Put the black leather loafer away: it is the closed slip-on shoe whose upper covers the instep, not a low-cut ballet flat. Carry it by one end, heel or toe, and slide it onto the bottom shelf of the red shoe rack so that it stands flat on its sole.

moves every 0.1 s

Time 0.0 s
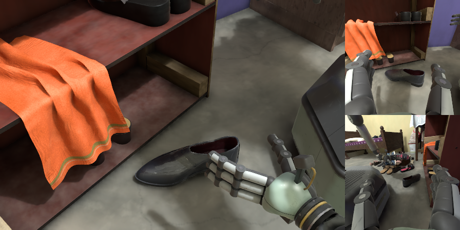C544 R577603474453507412412505547126t500425645i523574647m500574647r477574647e642524493 L535625359446506584584513553126t500576645i523426647m500426647r477426647e591536321

R501499500 L500499500
R501501500e500503500 L500501500e500502500
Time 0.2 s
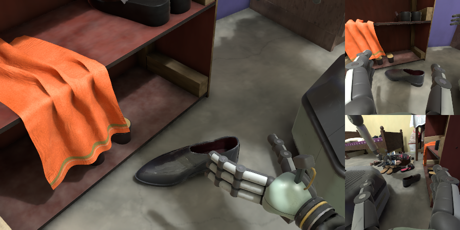C544 R577603474453507412412505547126t500425645i523574647m500574647r477574647e642524493 L535625359446506584584512553126t500576645i523426647m500426647r477426647e591535321

R500508500e499509499 L500508500e500509500
R500516499e499517499 L500516500e500517500
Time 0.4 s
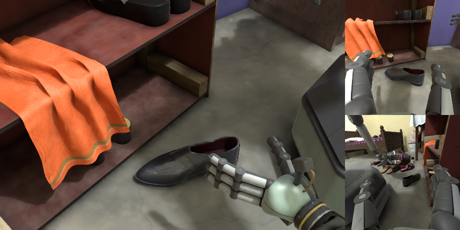C544 R577606474453507412412505547126t500425645i523574647m500574647r477574647e642525493 L535628359446506584584512553126t500576645i523426647m500426647r477426647e591537322

R500523500e495525491 L500522500e497523505
R500527501e489531475 L500527500e489527516
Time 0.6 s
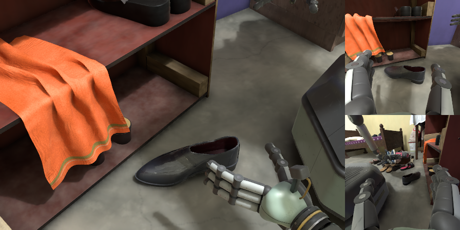C544 R577611474453507412412505547126t500425645i523574647m500574647r477574647e641531491 L535633359446506584584512553126t500576645i523426647m500426647r477426647e590542323

R500525499e492529481 L501525500e491526512
R501522499e498523494 L500522500e498522503
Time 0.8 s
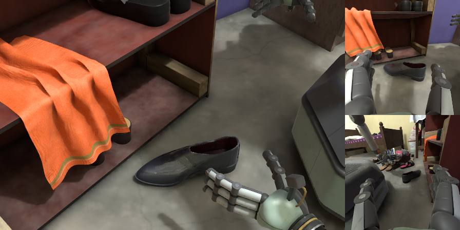C544 R577617474453508412412505547126t500425645i523574647m500574647r477574647e639537487 L535639359446506584584512553126t500576645i523426647m500426647r477426647e588548326

R500520501e500520500 L501520499e500521500
R500521500e500521500 L500521500e500521500
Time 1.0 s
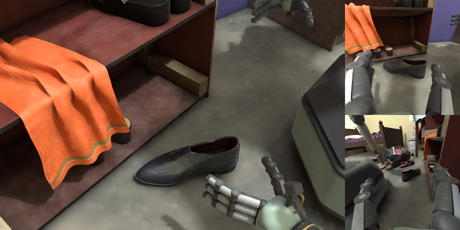C544 R577621474453508412412505547126t500425645i523574647m500574647r477574647e639542487 L535643359446506584584512553126t500576645i523426647m500426647r477426647e588553326

R500519499e502518507 L500519501e505519493
R500513500e511510527 L500513500e512514482
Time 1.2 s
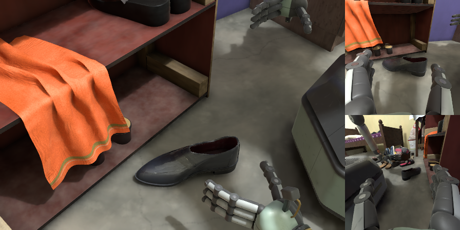C544 R577625473453507412412505547126t500425645i523574647m500574647r477574647e639546488 L535647359446506584584512553126t500576645i523426647m500426647r477426647e589557325

Re510503522 Le509506486
hold
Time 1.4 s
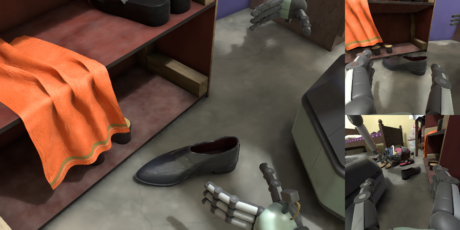C544 R577626474453507412412505547126t500425645i523574647m500574647r477574647e642547494 L535648359446506584584512553126t500576645i523426647m500426647r477426647e591559321

L500499500
hold
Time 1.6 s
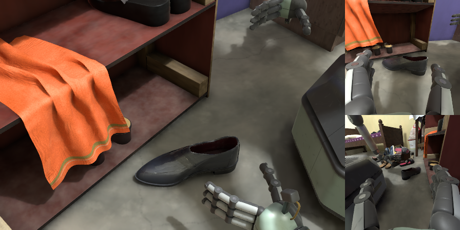C544 R577626474453507412412505547126t500425645i523574647m500574647r477574647e642547493 L535648359446506584584512553126t500576645i523426647m500426647r477426647e591558321

R501500500
Lt500498500i500502500m500502500r500502500
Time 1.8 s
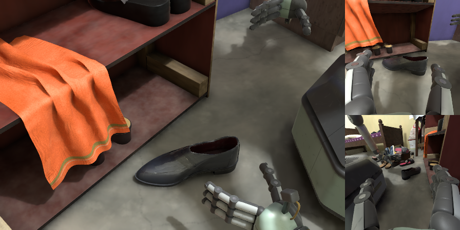C544 R577626474453507412412505547126t500425645i523574647m500574647r477574647e642547493 L535648359446506584584512553126t500576645i523426647m500426647r477426647e591558321

L501499502499498498500t500495500i500505500m500505500r500505500
L501499504498496495500t500492500i500508500m500508500r500508500
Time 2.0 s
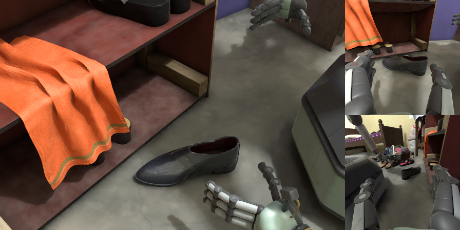C544 R577626474453507412412505547126t500425645i523574647m500574647r477574647e642547493 L535648359445509583583511554125t500572645i523430647m500430647r477430647e592558320

L501498506498493492500t500490500i500510500m500510500r500510500
L501497508497491490500t500490500i500510500m500510500r500510500
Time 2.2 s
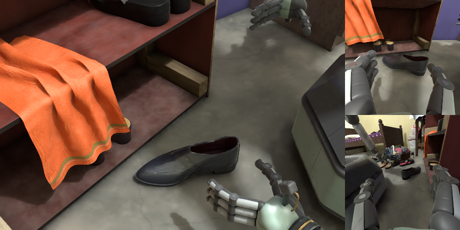C544 R577626474453507412412505547126t500425645i523574647m500574647r477574647e642547493 L535648361441514580581507559112t500566645i523437647m500437647r477437647e598556316

L502496509496489489500t500491500i500511500m500511500r500511500
L501496510496488488500t500493500i500511500m500511500r500511500
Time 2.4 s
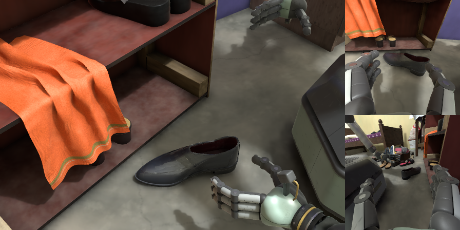C544 R577626474453507412412505547126t500425645i523574647m500574647r477574647e642547493 L535647363436521574576502565100t500561646i523443647m500443647r477443647e606553312

L500496510496488487500t500494500i500504500m500504500r500504500
L500495510496488487500t500494500i500504500m500504500r500504500
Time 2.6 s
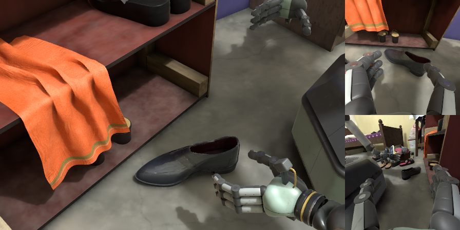C544 R577626474453507412412505547126t500425645i523574647m500574647r477574647e642547493 L535647365433530567570496572094t500558646i523446647m500446647r477446647e613551310

L501496510495488487500t500498500i500501500m500501500r500501500
L501496511495489487500t500492501i500508500m500508500r500508500
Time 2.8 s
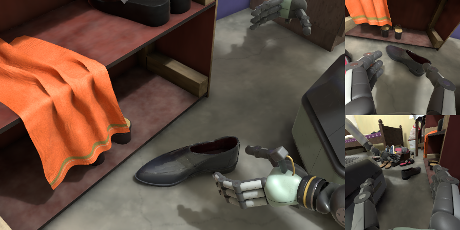C544 R577626474453507412412505547126t500425645i523574647m500574647r477574647e642547493 L535646367430539560563493578091t500556646i523448647m500448647r477448647e620549310

L500496511496489487500t500501499i500502500m500502500r500502500e520494502
L500496511496488487500t500498499e518497505
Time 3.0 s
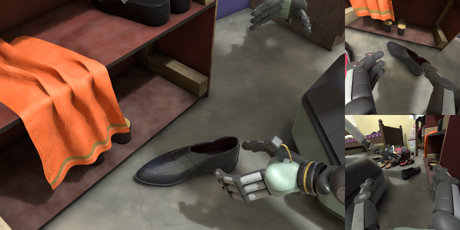C544 R577626474453507412412505547126t500425645i523574647m500574647r477574647e642547493 L535646369430548553555489583086t500554646i523451647m500451647r477451647e624547311

L500497511495488487500t500495499i500501500m500501500r500501500e518499509
L500497512496488487500t500498500i500499500m500499500r500499500e516501512
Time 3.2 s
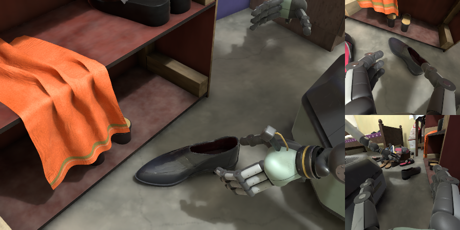C544 R577626474453507412412505547126t500425645i523574647m500574647r477574647e642547494 L535645371431556545546487588084t500552645i523451647m500451647r477451647e628547312

L500497512496488488500t500499500e513503514
L500497512495488488500
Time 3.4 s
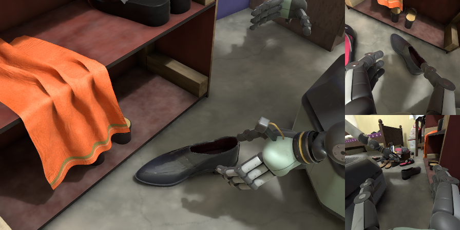C544 R577626474453507412412505547126t500425645i523574647m500574647r477574647e642547494 L535645374432564537537486592084t500552645i523450647m500450647r477450647e631548315

L499497513495488488500
L499498515496487488500
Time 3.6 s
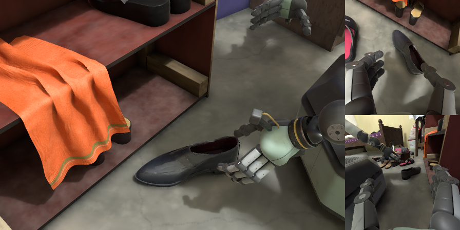C544 R577626474453507412412505547126t500425645i523574647m500574647r477574647e642547494 L534644376435571528527486595085t500552645i523450647m500450647r477450647e633549319

L499499517496487488500
L499500519495487488500
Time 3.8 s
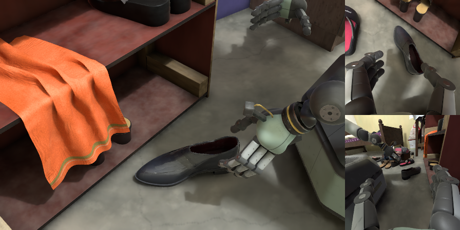C544 R577626474453507412412505547126t500425645i523574647m500574647r477574647e642547494 L534644380440577520516487598085t500552645i523450647m500450647r477450647e635551326

L498501521495486489500
L498502524495486490500
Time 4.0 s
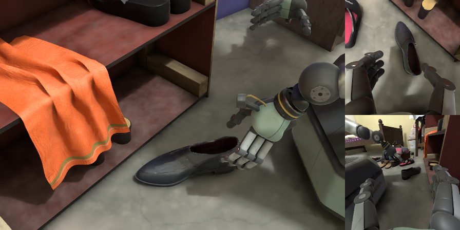C544 R577626474453507412412505547126t500425645i523574647m500574647r477574647e642547494 L534645384445583511504490599085t500552645i523450647m500450647r477450647e635555334

L499503525495486492500e485516537
L499504525495487493500e477515530
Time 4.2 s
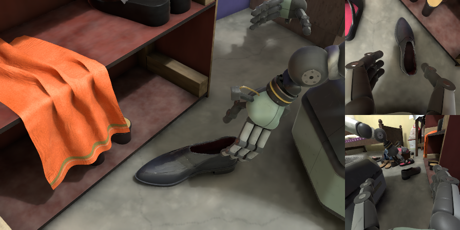C544 R577626474453507412412505547126t500425645i523574647m500574647r477574647e642547494 L534646390449586502494494600085t500552645i523450647m500450647r477450647e632558342

L499504521495489494500e477513528
L499503518496491495500e479511524
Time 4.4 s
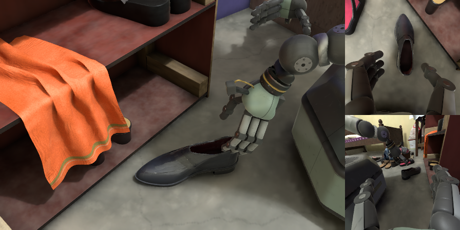C544 R577626474453507412412505547126t500425645i523574647m500574647r477574647e642547493 L534647394453588496486497599085t500552645i523450647m500450647r477450647e627561348

L499502512497493497500e482508515
L498501508498495498500e485506509
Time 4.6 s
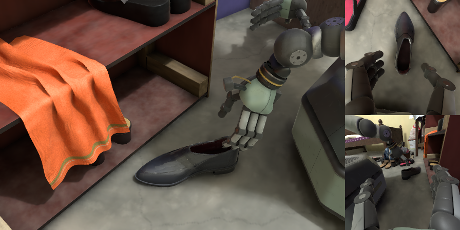C544 R577626474453507412412505547126t500425645i523574647m500574647r477574647e642547493 L534647397455589492481499598085t500552645i523450647m500450647r477450647e623563352

L499500504e491503504
hold
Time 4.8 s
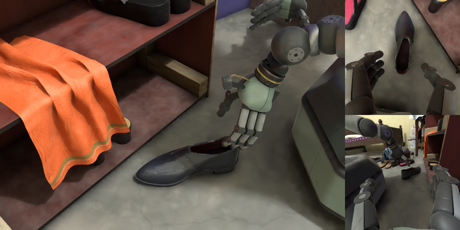C544 R577626474453507412412505547126t500425645i523574647m500574647r477574647e642547494 L534647397455589491480500598085t500552645i523450647m500450647r477450647e621564353

hold
hold
Le494502494
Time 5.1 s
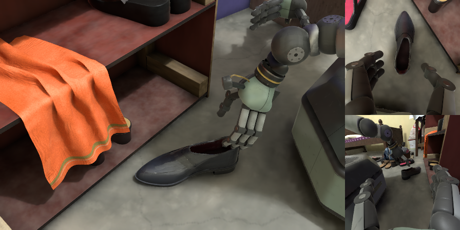C544 R577626474453507412412505547126t500425645i523574647m500574647r477574647e642547493 L534647397455589491480500598085t500552645i523450647m500450647r477450647e621564353

Le483503482
Le474503474
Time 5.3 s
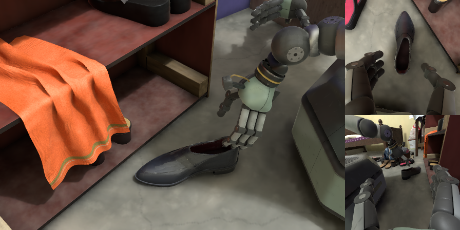C544 R577626474453507412412505547126t500425645i523574647m500574647r477574647e642547494 L534647397455589491480500598085t500552645i523450647m500450647r477450647e618564349

Le470502473
Le469501475
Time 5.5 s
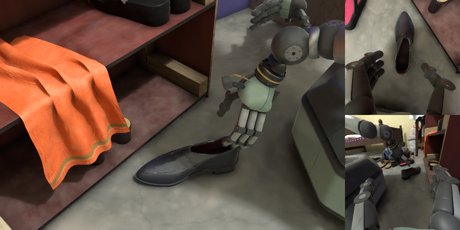C544 R577626474453507412412505547126t500425645i523574647m500574647r477574647e642547494 L533647397455589491480500598085t500552645i523450647m500450647r477450647e612565343

Le468499477
Le468497480
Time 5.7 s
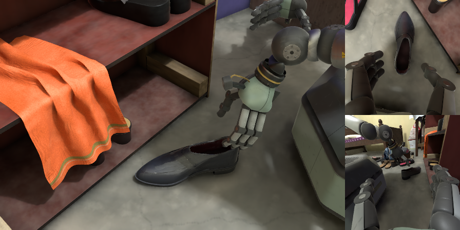C544 R577626474453507412412505547126t500425645i523574647m500574647r477574647e642547494 L534647397455589491480500598085t500552645i523450647m500450647r477450647e605564338

Le468496481
Le468495483
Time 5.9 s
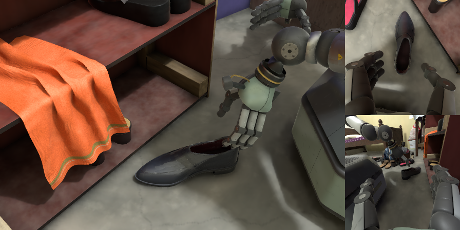C544 R577626474453507412412505547126t500425645i523574647m500574647r477574647e642547493 L534647397455589491480500598085t500552645i523450647m500450647r477450647e598564334

Le468495485
Le470494487
